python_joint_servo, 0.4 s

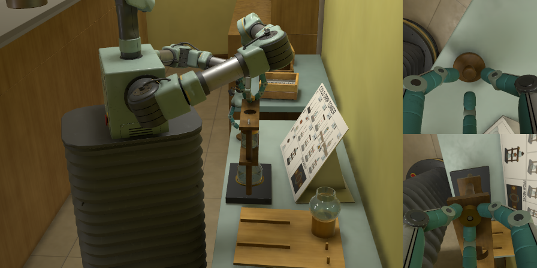R joints 111 8 -93 99 -103 106 -65, 418 41 296, 0 0 -100, 52 -86 0, 23, tips 0 -20 146, 17 9 146, -17 9 146. L joints 69 54 -80 101 -136 103 58, 482 321 63, 0 0 -100, 71 71 0, 34, tips 0 25 146, 21 -13 146, -22 -13 147. Torso joints 325. Base. Camera -118 -1537 933, 20 88 -42, 97 -24 -4
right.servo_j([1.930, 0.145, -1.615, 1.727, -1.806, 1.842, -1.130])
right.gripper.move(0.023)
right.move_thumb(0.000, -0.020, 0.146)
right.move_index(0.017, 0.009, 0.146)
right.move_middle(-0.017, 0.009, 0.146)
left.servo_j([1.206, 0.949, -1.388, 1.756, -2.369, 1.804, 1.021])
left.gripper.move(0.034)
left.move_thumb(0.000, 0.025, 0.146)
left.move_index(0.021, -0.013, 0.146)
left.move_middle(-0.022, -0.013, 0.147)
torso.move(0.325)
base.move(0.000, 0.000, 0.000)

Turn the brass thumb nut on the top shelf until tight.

right.servo_j([1.882, 0.143, -1.552, 1.724, -1.886, 1.927, -0.107])
right.gripper.move(0.009)
right.move_thumb(0.000, -0.009, 0.141)
right.move_index(0.000, 0.001, 0.138)
right.move_middle(-0.001, 0.001, 0.138)
left.move_middle(-0.022, -0.013, 0.146)
